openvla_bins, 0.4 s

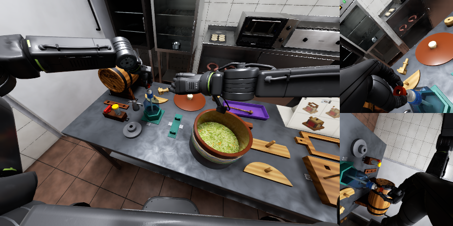R 34 -100 416, -18 -34 92, -98 16 -13, 36, tips 12 6 104, 13 73 105, 5 37 62, -8 34 56, -18 32 50. L -104 -136 544, 0 66 75, -29 72 -63, 16, tips 12 -22 104, 20 -50 105, 5 -52 106, -9 -36 47, -18 -36 43. Base. Head 3 49. Camera 548, 0 -66 -75

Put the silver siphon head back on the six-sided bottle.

128 128 128 128 128 128 116 128 128 128 128 128 128 128 128 128 128 128 128 128 128 128 130 135 136 124 125 131 3 128 128 128 128 128 128 128 128 128 128 128 128 128 128 128 128 128 128 128 128
